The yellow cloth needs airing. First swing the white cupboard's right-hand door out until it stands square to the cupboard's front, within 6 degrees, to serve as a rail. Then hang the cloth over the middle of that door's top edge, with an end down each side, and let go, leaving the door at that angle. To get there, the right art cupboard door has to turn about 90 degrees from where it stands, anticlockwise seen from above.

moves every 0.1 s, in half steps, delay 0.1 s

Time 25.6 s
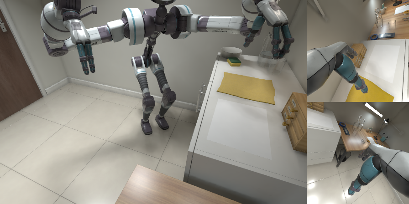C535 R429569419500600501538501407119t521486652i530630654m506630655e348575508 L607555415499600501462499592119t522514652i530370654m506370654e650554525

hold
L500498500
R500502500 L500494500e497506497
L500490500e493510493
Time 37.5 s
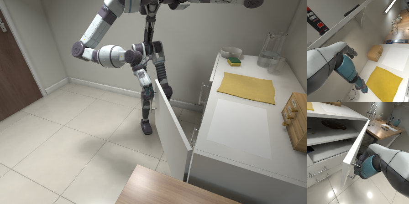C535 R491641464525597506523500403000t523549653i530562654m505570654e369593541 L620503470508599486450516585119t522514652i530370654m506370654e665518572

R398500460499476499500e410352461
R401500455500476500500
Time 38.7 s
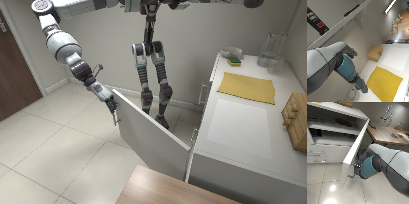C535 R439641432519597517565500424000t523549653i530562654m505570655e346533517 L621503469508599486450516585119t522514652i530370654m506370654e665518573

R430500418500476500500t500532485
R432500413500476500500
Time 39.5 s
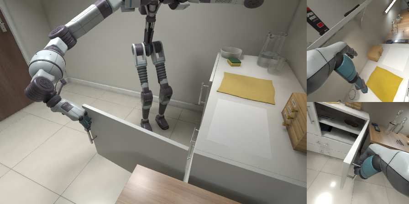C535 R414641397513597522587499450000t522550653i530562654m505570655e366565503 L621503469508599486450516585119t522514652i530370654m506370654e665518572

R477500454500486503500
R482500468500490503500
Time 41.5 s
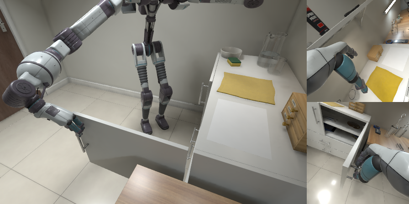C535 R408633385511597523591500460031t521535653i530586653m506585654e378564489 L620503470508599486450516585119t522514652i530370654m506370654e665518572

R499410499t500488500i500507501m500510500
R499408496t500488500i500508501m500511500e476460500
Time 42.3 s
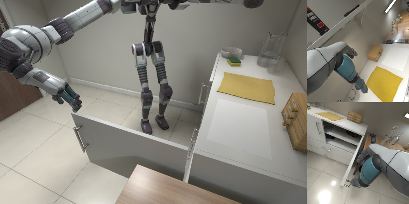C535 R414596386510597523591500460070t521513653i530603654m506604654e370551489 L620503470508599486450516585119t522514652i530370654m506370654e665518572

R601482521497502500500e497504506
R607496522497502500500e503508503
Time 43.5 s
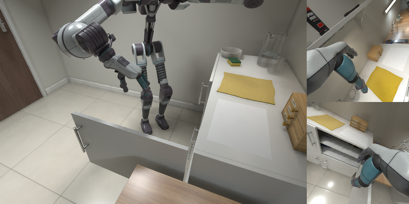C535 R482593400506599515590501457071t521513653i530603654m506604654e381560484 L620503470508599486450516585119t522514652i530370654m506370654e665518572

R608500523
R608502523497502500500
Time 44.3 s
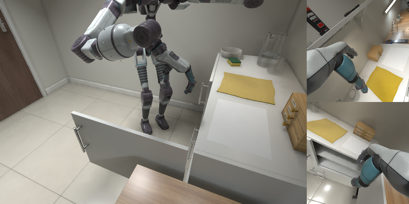C535 R528593409504599510590501456071t521513653i530603654m506604654e408570472 L620503470508599486450516585119t522514652i530370654m506370654e665518572

R608500523494500500500e577508478
R608500523494500500500
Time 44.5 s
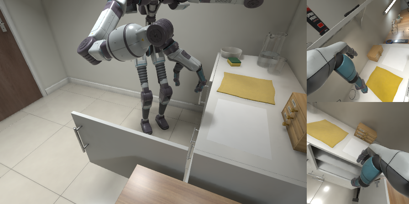C535 R539593411504600509589501455071t521513653i530603654m506604654e417572470 L620503470508599486450516585119t522514652i530370654m506370654e665518572

R608498523496502501500
R608502526496502501500
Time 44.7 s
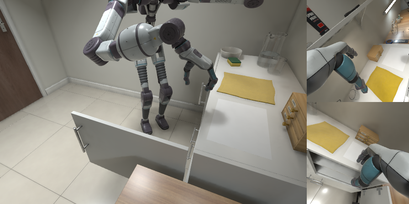C535 R551593414503600507589500455071t521513653i530603654m506604654e425572467 L620503470508599486450516585119t522514652i530370654m506370654e665518572

R608500523494500500500
R608502523496500501500
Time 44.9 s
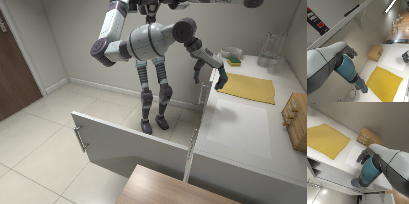C535 R562593416503600506589500454071t521513653i530603654m506604654e435573466 L620503470508599486450516585119t522514652i530370654m506370654e665518572

R608500523494502503500
R607502524
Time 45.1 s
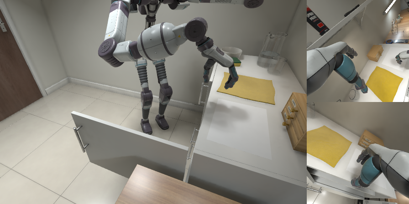C535 R574593418502600505589501454071t521513653i530603654m506604654e445573464 L620503470508599486450516585119t522514652i530370654m506370654e665518572

R605502523494502500500
R602508523494500500500e586492502
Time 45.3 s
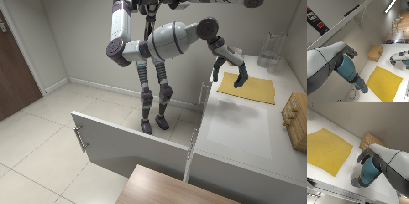C535 R585593421501600504589501454071t521513653i530603654m506604654e456573464 L620503470508599486450516585119t522514652i530370654m506370654e665518572

R595518521496500501500e579492506
R584528518e572500510
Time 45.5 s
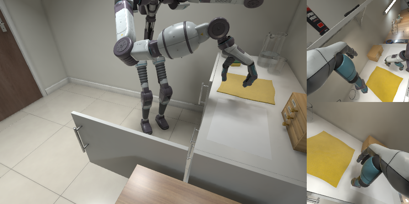C535 R596594423500600502589500454071t521513653i530603654m506604654e465572464 L620503470508599486450516585119t522514652i530370654m506370654e665518572

R571542516497500500500e559508517
R559548511
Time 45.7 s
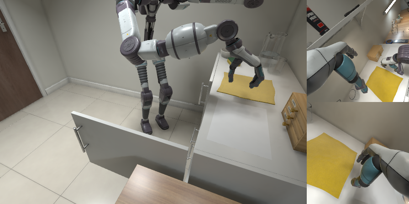C535 R605598425500600502589501454071t521513653i530603654m506604654e474572465 L620504470508599486450516585119t522514652i530370654m506370654e665518572

R548552508
R536554507499502499500
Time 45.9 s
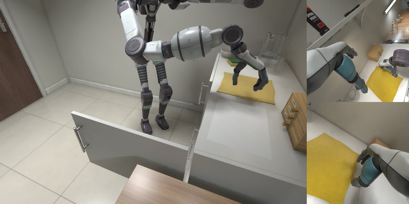C535 R611603426500600501589501454071t521513653i530603654m506604654e480572467 L621503470508599486450516585119t522514652i530370654m506370654e665518572

R525548507
R515536502
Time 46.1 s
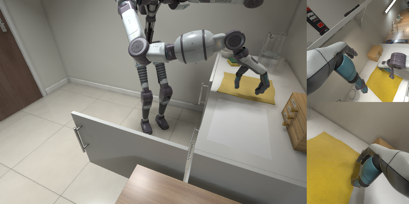C535 R615608427500600501588501453071t521513653i530603654m506604654e483574469 L620503470508599486450516585119t522514652i530370654m506370654e665518572

R507520502
hold
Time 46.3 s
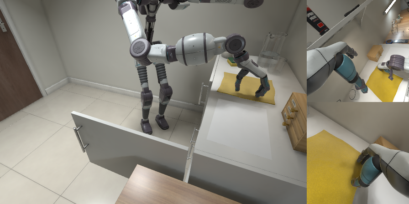C535 R616612427500600501588500453071t521513653i530603654m506604654e485575471 L620503470508599486450516585119t522514652i530370654m506370654e665518572

hold
R499502499
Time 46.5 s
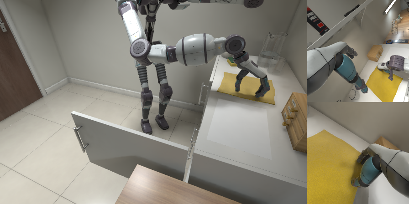C535 R616612428500600500588500453071t521513653i530603654m506604654e485576471 L620503470508599486450516585119t522514652i530370654m506370654e665518572

L500500500
R500504500
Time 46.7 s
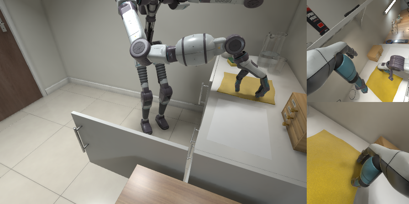C535 R616612427500600500588500453071t521513653i530603654m506604654e485576471 L620503470508599486450516585119t522514652i530370654m506370654e665518573

R500506500
R500508500
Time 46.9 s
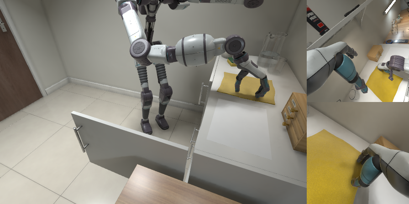C535 R616613428500600500588500453071t521513653i530603654m506604654e485576471 L620503470508599486450516585119t522514652i530370654m506370654e665518573

R500508500
R500508500
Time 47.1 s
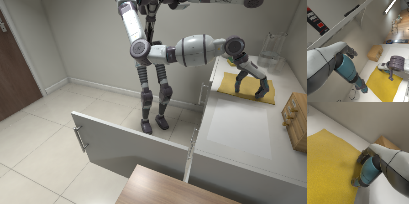C535 R616613427500600500588500453071t521513653i530603654m506604654e485576471 L620503470508599486450516585119t522514652i530370654m506370654e665518573

R500508500
R500508500
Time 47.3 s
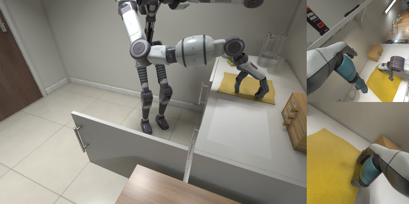C535 R616614427500600500588500453071t521513653i530603654m506604654e485577471 L620503470508599486450516585119t522514652i530370654m506370654e665518573

R500508500
R499510499
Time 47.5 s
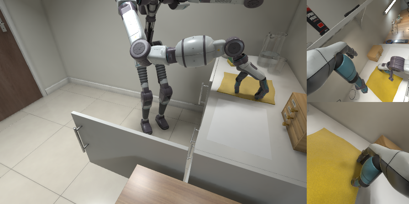C535 R616615427500600500588500453071t521512653i530603654m506603654e485577472 L620503470508599486450516585119t522514652i530370654m506370654e665518573

hold
Rt500501500
Rm500500501
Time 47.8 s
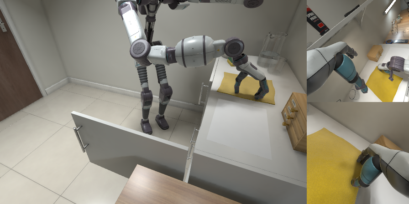C535 R616615427500600500588500453071t521512653i530603654m506603654e485577472 L620503470508599486450516585119t522514652i530370654m506370654e665518573

hold
Rt500501501
Rt500503500i500498500m500498500
Rt500506500i500495500m500495500
Rt500505500
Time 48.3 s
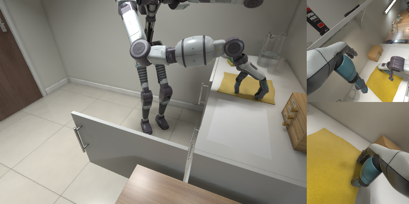C535 R616615427500600500588500453070t521513653i530602654m506603655e485577472 L620503470508599486450516585119t522514652i530370654m506370654e665518573

Rt500505500i500495500m500495500
R500508500t500505500i500495500m500495500
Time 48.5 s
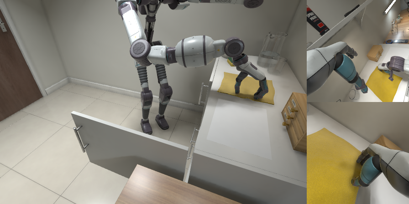C535 R616615427500600500588500453064t521515653i530599654m506599654e485577472 L620503470508599486450516585119t522514652i530370654m506370654e665518573

Ri500495500m500495500
Rt500504500i500495500m500495500
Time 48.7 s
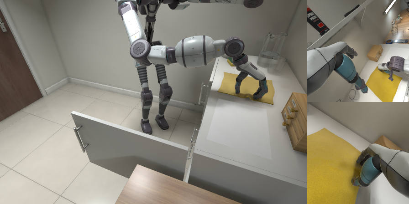C535 R616615427500600500588500453060t521517653i530597654m506597654e485577472 L620503470508599486450516585119t522514652i530370654m506370654e665518573

Rt500504500i500495500m500495500
Rt500505500i500495500m500495500
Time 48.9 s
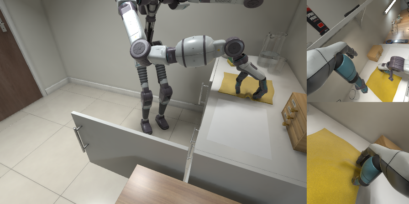C535 R616615427500600500588500453056t521518653i530594654m506594654e485577472 L620503470508599486450516585119t522514652i530370654m506370654e665518573

Ri500495500m500495500
R499510499t500505500i500495500m500495500
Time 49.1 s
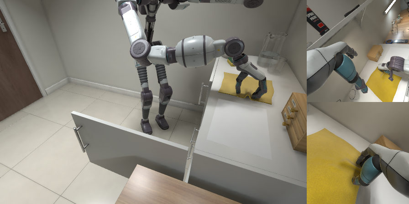C535 R616615428500600500588500453051t521520653i530591654m506591654e485577472 L620503470508599486450516585119t522514652i530370654m506370654e665518573

Rt500505500i500495500m500495500
Rt500505500i500495500m500496500
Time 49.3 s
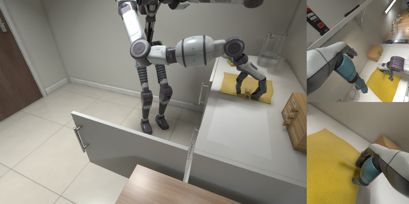C535 R616615427500600500588500453047t521521653i530588655m506588654e485577472 L620503470508599486450516585119t522514652i530370654m506370654e665518573

Rt500505500i500495500m500496500
R499508499t501505500i500495500m500496500
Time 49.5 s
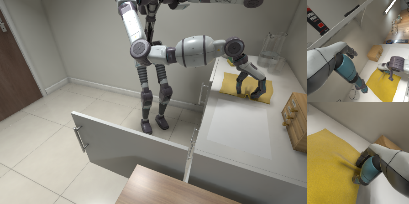C535 R616615427500600500588500453042t521523653i530586655m506585654e485577472 L620503470508599486450516585119t522514652i530370654m506370654e665518573

Rt501506500i500495500m500496500
Rt500506500i500495500m500496500
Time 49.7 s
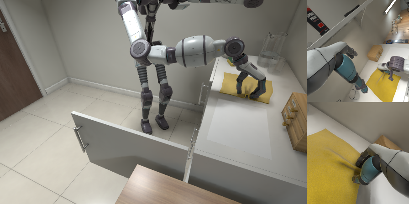C535 R616615427500600500588500453038t521525653i530583655m506583654e485577472 L620503470508599486450516585119t522514652i530370654m506370654e665518573

Rt500506500i500495500m500496500
Rt500506500i500495500m500496501
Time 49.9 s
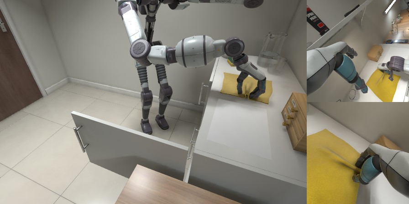C535 R616614427500600500588500453032t521528653i530580655m506580654e485577472 L620503470508599486450516585119t522514652i530370654m506370654e665518573

R500510500t500506500i500495500m500496501
Rt500506500i500495500m500495500
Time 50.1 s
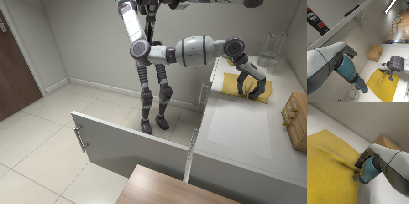C535 R616614427500600500588500453027t521530654i530577655m506578655e485577472 L620503470508599486450516585119t522514652i530370654m506370654e665518573

Rt500506500i500494500m500494500
Rt500507500i500494500m500495500
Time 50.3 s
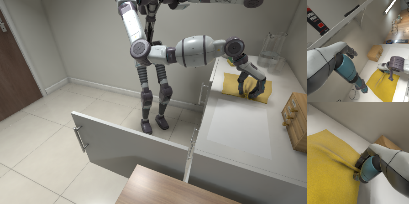C535 R616614427500600500588500453021t521533654i530575655m506575654e485577472 L620503470508599486450516585119t522514652i530370654m506370654e665518573

Rt501507500i500494500m500495500
Rt501507500i500494500m500495500
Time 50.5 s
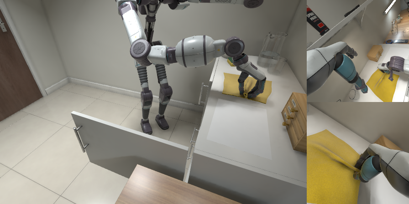C535 R616614427500600500588500453014t521537654i530571655m506571655e485577472 L620503470508599486450516585119t522514652i530370654m506370654e665518573

Rt501507500i500494500m500495500
R499508499t500507499i500493499m500495500
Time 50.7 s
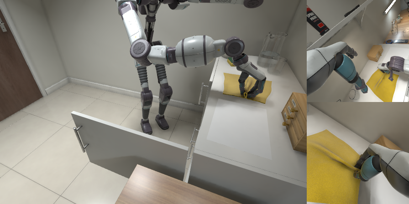C535 R616614427500600500588500453008t521540654i530568655m506568655e485577472 L620503470508599486450516585119t522514652i530370654m506370654e665518573

Rt500507499i500493499m500495500
R499510499m500495500
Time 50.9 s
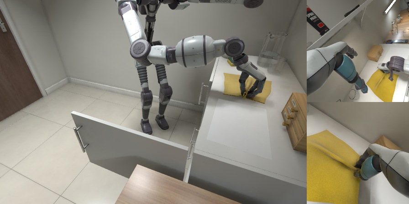C535 R616614427500600500588500453003t521542654i530565655m506565655e485577472 L620503470508599486450516585119t522514652i530370654m506370654e665518573

Rt501510498i500493498m500498499
R497510500t502524492i499484494m500494496
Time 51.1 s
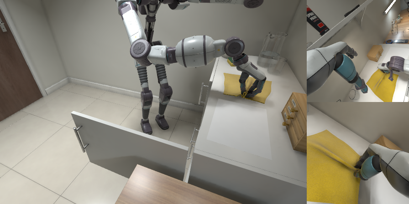C535 R616614427501600500588500453002t521542654i530564655m506563655e485577472 L620503470508599486450516585119t522514652i530370654m506370654e665518573

Rt504536486i498476489m501490494
Rt504539483i498474488m501489494
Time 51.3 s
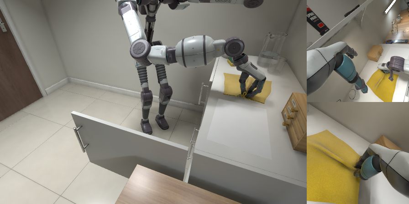C535 R616614428500600500588500453000t521543654i530563655m506563654e485577472 L620503470508599486450516585119t522514652i530370654m506370654e665518573

hold
hold
R500492500m501490495
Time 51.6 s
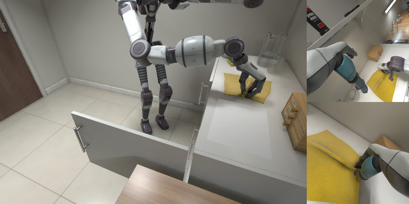C535 R616614427500600500588500453000t522544654i531563655m506562653e485577472 L620503470508599486450516585119t522514652i530370654m506370654e665518573

R499474499
R499452499
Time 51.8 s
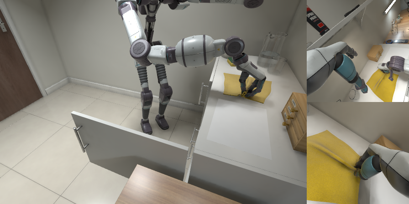C535 R616613428500600500588500453000t522544654i531563655m506562654e485577471 L620503470508599486450516585119t522514652i530370654m506370654e665518573

R494436500
R487418504
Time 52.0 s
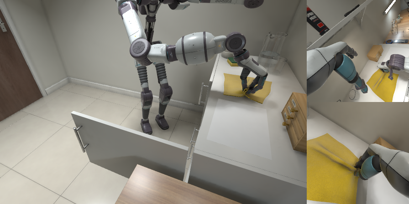C535 R616607427500600500588500453000t522544654i531563655m507562654e485575470 L621503470508599486450516585119t522514652i530370654m506370654e665518572

R481408503
R477400502
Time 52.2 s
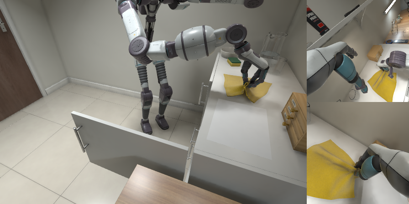C535 R614598428501600500588499453000t522544654i531563655m507562654e484573469 L620503470508599486450516585119t522514652i530370654m506370654e665518572

R474400502e487458471
R469402501
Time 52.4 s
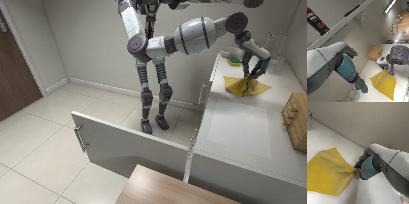C535 R612588428501600500588499453000t522544654i531563655m507562654e483569466 L620503470508599486450516585119t522514652i530370654m506370654e665518573

R460404501500498500500
R452408504
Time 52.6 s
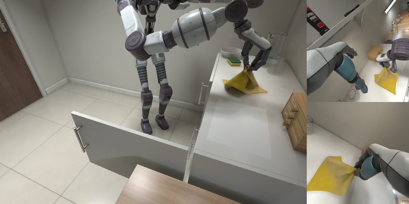C535 R608577428501600500588499453000t522544654i531563655m507562654e481565463 L620503470508599486450516585119t522514652i530370654m506370654e665518572

R446414503501498501500
R442416505501496501500
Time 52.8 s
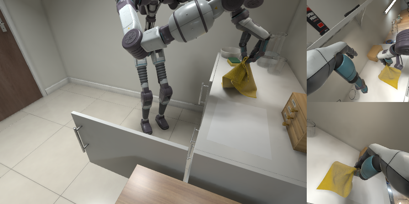C535 R603568428501600499589499454000t522544654i531563655m507562654e478562461 L620503470508599486450516585119t522514652i530370654m506370654e665518572

R438422503
R443434503501498501500
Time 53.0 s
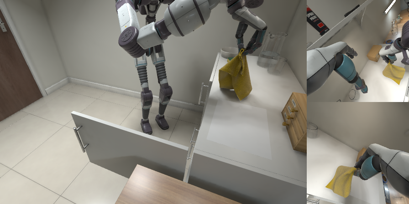C535 R597559429501600499589499455000t522544654i531563655m507561654e475559459 L620503470508599486450516585119t522514652i530370654m506370654e665518572

R450444502500498503500
R464460503e478476488
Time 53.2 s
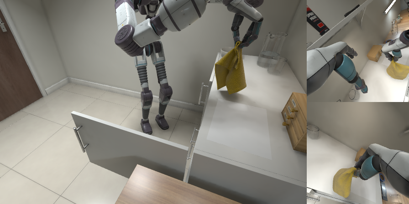C535 R591552429501600499589499455000t522544654i531563655m507561654e471556457 L620503470508599486450516585119t522514652i530370654m506370654e665518572

R476474500501498501500
R487486501
